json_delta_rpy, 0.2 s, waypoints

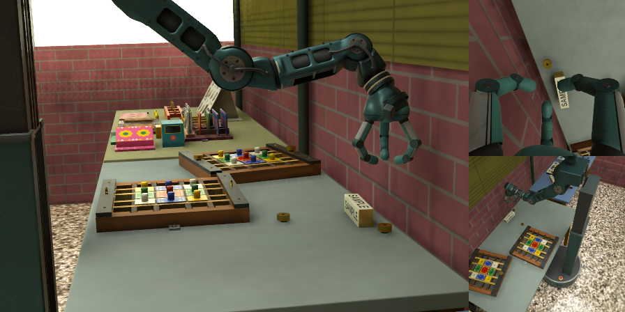R 645 -104 151, 1 -1 -100, -65 76 -1, 39, tips 0 -28 137, 24 14 137, -25 14 136. Base. Camera 104 -1409 438, 16 97 -19, 98 -17 -3

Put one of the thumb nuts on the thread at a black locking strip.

{"arm": {"position": {"x": 0.2, "y": 0.0, "z": -39.0}, "thumb": {"thumb_x": 0.0, "thumb_y": -0.4, "thumb_z": 0.1}, "index": {"index_x": 0.1, "index_y": 0.2, "index_z": 0.1}, "middle": {"middle_x": -0.1, "middle_y": 0.4, "middle_z": 0.6}}, "base": {"forward": -0.1, "left": 0.0, "turn_left": 0.0}}
